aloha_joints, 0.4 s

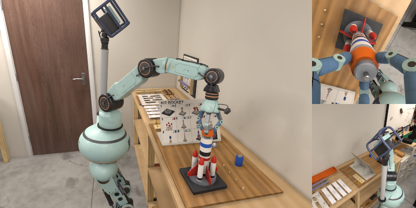R joints 47 40 52 -3 82 141, 417 -477 1156, -7 -11 -99, -99 12 5, 44, tips 0 -31 145, 25 14 145, -26 15 145. Torso joints 310. Base. Camera -28 -1268 1595, 22 91 -34, 97 -23 2
[0.818, 0.698, 0.915, -0.059, 1.432, 2.453, 0.31, 0.000, -0.031, 0.145, 0.025, 0.014, 0.145, -0.026, 0.015, 0.145, 0.310, 0.000, 0.000, 0.000]

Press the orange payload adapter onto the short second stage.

[0.818, 0.702, 0.940, -0.056, 1.405, 2.454, 0.20, 0.000, -0.003, 0.132, -0.009, -0.007, 0.122, 0.010, -0.006, 0.121, 0.310, 0.000, 0.000, 0.000]
